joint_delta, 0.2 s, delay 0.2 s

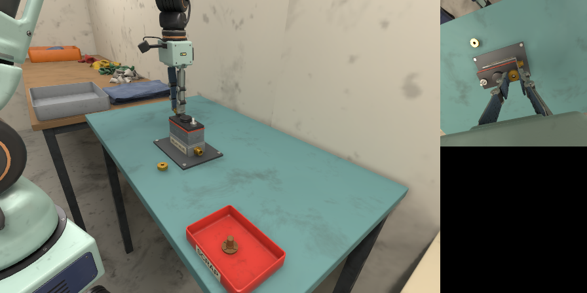R joints 6 24 23 96 -11 62 42, 514 105 985, 0 0 -100, 36 93 0, 25. Torso joints 307. Base. Camera -9 -376 1220, 75 46 -47, 54 -84 3

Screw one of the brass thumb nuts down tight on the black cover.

R499500499500501500507514 B500500500
